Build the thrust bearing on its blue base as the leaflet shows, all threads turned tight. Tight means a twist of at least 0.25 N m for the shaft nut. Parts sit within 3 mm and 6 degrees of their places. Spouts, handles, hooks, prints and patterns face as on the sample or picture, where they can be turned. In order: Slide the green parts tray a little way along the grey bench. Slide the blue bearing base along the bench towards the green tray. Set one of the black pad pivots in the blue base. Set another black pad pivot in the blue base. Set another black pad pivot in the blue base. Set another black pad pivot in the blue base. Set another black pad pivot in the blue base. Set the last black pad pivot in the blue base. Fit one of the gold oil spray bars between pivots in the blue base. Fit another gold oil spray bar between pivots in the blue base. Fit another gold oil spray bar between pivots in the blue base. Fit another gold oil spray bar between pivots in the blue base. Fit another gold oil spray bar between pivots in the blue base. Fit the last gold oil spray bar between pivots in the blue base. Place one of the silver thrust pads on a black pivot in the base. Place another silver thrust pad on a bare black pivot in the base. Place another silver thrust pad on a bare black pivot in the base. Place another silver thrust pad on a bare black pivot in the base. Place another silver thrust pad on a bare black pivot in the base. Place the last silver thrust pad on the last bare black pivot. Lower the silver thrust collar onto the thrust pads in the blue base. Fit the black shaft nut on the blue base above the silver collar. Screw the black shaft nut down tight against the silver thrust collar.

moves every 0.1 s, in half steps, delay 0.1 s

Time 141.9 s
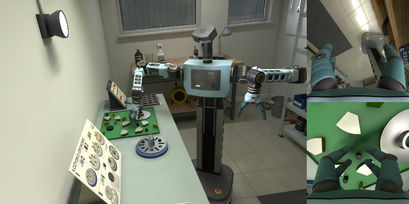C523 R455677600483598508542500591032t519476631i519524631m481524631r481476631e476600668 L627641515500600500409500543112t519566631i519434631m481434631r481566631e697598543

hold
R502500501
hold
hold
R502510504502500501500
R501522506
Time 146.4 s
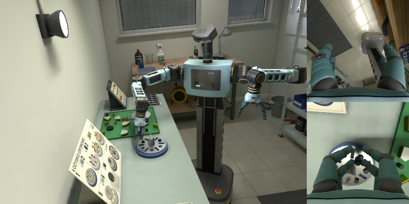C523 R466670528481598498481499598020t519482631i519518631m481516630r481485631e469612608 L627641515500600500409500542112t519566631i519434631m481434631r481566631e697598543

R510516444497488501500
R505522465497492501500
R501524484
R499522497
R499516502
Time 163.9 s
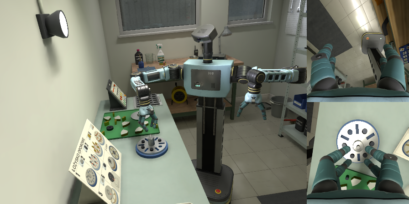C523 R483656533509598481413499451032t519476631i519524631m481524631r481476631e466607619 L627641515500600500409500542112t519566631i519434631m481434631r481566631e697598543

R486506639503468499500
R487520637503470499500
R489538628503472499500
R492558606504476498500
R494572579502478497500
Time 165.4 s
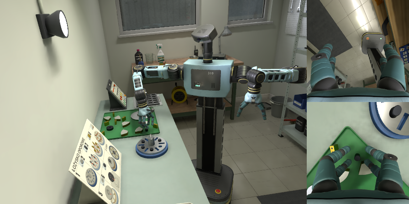C523 R479678574515598487436500424032t519476631i519524631m481524631r481476631e469605655 L627641515500600500409500543112t519566631i519434631m481434631r481566631e697598543

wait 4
R502500501
hold
hold
R502510504
R501522506500498500500
R501532506
R501532503
R502526501
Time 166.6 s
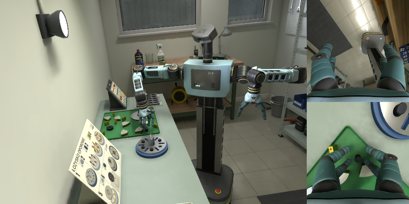C523 R479681574515598487436500423032t519476631i519524631m481524631r481476631e469606655 L627641515500600500409500543112t519566631i519434631m481434631r481566631e697598543

R502518501
hold
hold
hold
Rt500506500i500494500m500492500r500507500
Rm500487497r500513498
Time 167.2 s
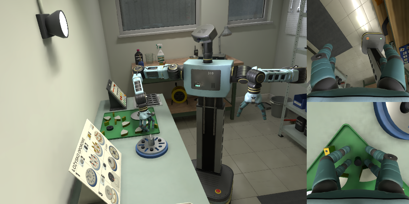C523 R480685574515598487436500423032t519476631i519524631m481524631r481476631e468607654 L627641515500600500409500543112t519566631i519434631m481434631r481566631e697598543

Rm500487497r500513497
Rm500487496r500513497
Rm500486495r500514495
hold
Rr500514494
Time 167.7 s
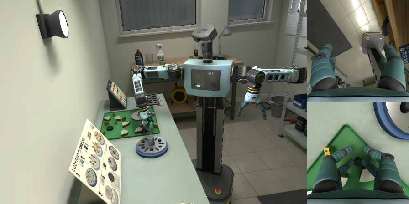C523 R480685574515598487436500423021t519481631i519518631m481515630r481484631e469607654 L627641515500600500409500543112t519566631i519434631m481434631r481566631e697598543

hold
hold
R502494501
R502486501
R502470501
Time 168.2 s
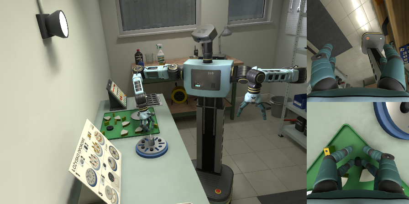C523 R480685574515598487436500423021t519482631i519518631m481515630r481485630e469606654 L627641515500600500409500543112t519566631i519434631m481434631r481566631e697598543

R502456501
R503436495
R507422483500502500500
R516414460
R526418435501504498500
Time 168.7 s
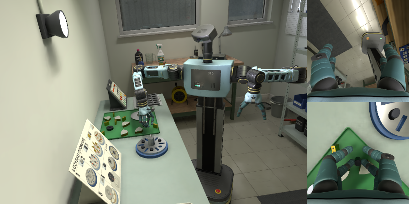C523 R480674573515598487436499423020t519482631i519518631m481515630r481485630e469605655 L627641515500600500409500543112t519566631i519434631m481434631r481566631e697598543

R534436412e476510412
R540458396500504500500e478508392
R544478387
R547490384497504501500
R547496384498504499500
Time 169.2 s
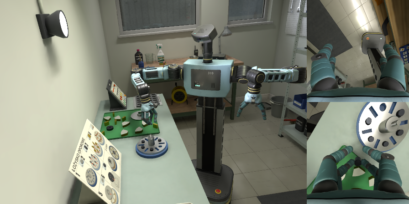C523 R487662554515598487434500425020t519482631i519518631m481515630r481485630e465607637 L627641515500600500409500543112t519566631i519434631m481434631r481566631e697598543

R547500384498504499500
R547506384497504501500
R544516387497504501500
R539530403
R530544421497504501500
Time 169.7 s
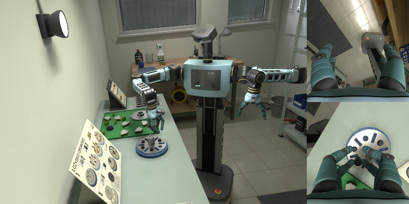C523 R497662529515598487432501427020t519482631i519518631m481515630r481485630e468609610 L627641515500600500409500543112t519566631i519434631m481434631r481566631e697598543

R522552447
R513554468
R506546485
R501536496
R500526500499500502500
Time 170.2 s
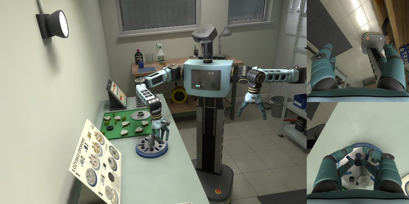C523 R501672516515598486431501428020t519482631i519518631m481515630r481485630e474614598 L627641515500600500409500543112t519566631i519434631m481434631r481566631e697598543

R499516502
R501508503
R501504503
hold
hold
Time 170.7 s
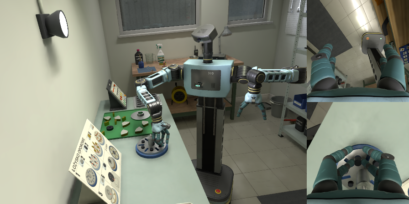C523 R501676516514598486431500428020t519482631i519518631m481515630r481485630e474615598 L627641515500600500409500543112t519566631i519434631m481434631r481566631e697598543

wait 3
R499502504
R499506504
R499510504
R499510502
R499510502
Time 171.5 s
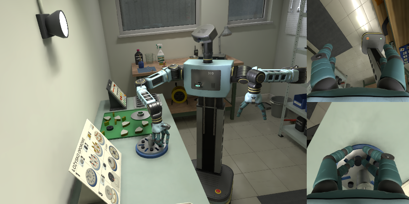C523 R501677516514598486431500428020t519482631i519518631m481515630r481485630e474616598 L627641515500600500409500543112t519566631i519434631m481434631r481566631e697598543

R499508502
R501508503
R501508503
R501508503
hold
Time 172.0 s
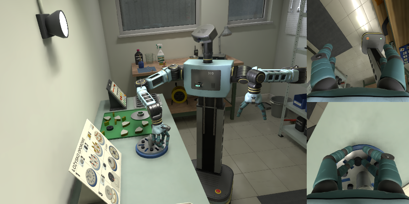C523 R501680516514598486431500428020t519482631i519518631m481515630r481485630e475617598 L627641515500600500409500543112t519566631i519434631m481434631r481566631e697598543

hold
R501500503
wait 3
Rm500490497r500510496
Rm500497499r500503499
Rt500499500i500501500m500501500r500499500
Rt500496500i500504500m500503500r500497500
